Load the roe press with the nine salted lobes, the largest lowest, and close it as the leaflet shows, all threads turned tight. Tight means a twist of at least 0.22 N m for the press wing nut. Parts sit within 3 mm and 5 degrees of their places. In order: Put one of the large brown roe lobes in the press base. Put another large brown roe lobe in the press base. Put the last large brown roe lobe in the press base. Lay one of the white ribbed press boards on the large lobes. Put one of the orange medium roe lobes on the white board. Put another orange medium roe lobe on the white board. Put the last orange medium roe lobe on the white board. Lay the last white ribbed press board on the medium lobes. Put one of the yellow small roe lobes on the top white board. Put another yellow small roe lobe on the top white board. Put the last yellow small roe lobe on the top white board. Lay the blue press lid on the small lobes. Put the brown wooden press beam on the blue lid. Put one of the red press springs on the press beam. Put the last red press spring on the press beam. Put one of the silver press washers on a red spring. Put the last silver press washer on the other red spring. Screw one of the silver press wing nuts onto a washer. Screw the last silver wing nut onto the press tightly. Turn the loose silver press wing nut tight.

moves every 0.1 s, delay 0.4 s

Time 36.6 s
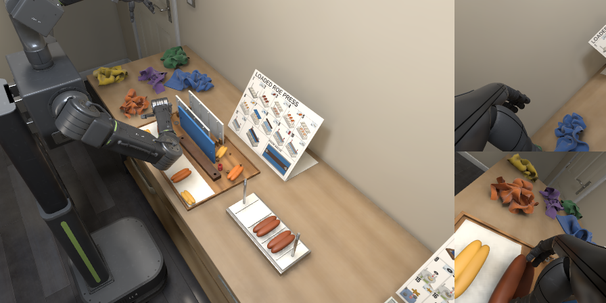C546 R424758549500600500478500598058t513504605i520576605m506574605r492534556l482533550e446709454 L408658611517598509414520453080t513510603i518411604m503410605r489410602l476412586e309642592

Rm500507495l495541485
Rt501498497r502513493l500513490
Rt500501501i500497502m500498502r501503500l502500500
Rt500504504i500494504m500495504r500499502
Rt500504504i500495504m500495504
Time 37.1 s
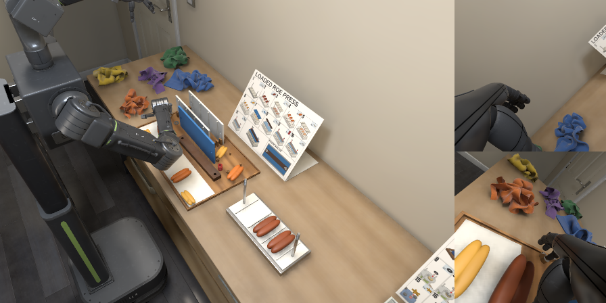C546 R424758549500600500478500598081t512470590i518609590m503609592r488601593l474597578e446709454 L408658611517598509414520453080t513510603i518411604m503410605r489410602l476412586e309642592

Rt500502501i500499500m500499500
Rt500499499i500501500m500499501
Rt500500501i500500501
Rt500502502i500497502m500498501
Rt501500500i500498501m500499501
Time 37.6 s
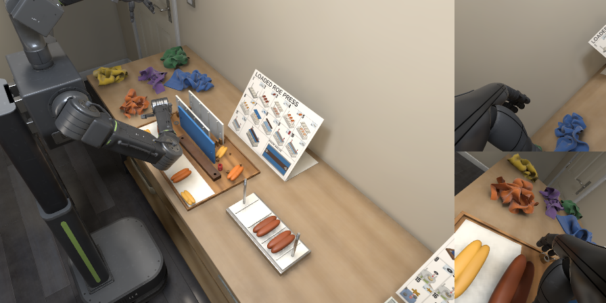C546 R424758549500600500478500598081t513473592i518605593m504606594r489605592l475601575e446709454 L408658611517598509414520453080t513510603i518411604m503410605r489410602l476412586e309642592

R500500498t500501500
R499506497t500501501
R499514496
R499520496
R499521497
R500515498
hold
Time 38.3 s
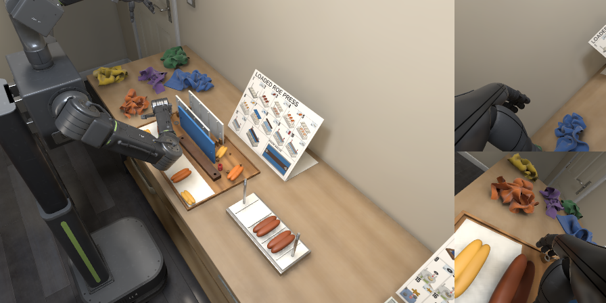C546 R424759549500600500478500598081t513474594i518604595m504605596r489605592l475601575e446709454 L408658611517598509414520453080t513510603i518411604m503410605r489410602l476412586e309642592

R500503499
hold
hold
hold
Rt500504503i500496503m500495504r500496503l501496504
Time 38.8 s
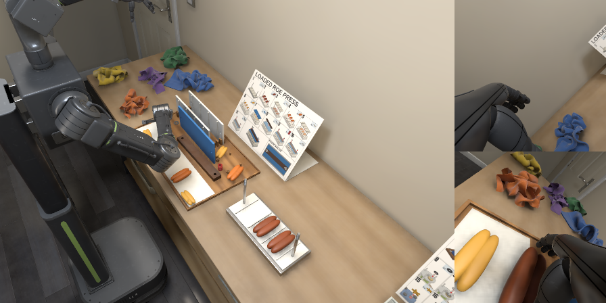C546 R424766548500600500478500598081t513474595i518604595m504605596r489605593l475601575e444711453 L408658611517598509414520453080t513510603i518411604m503410605r489410602l476412586e309642592

Rt500510506i500491507m500489507r500490507l501491508
Rt500511506i500489507m500488507r500488508l501490508
Rt500509505i500494504m500494504r500495503l500495504
Rt500501500m500500499r500494503l500495503
Rt500500499i500495502m500499499
Rt500501499i500494502
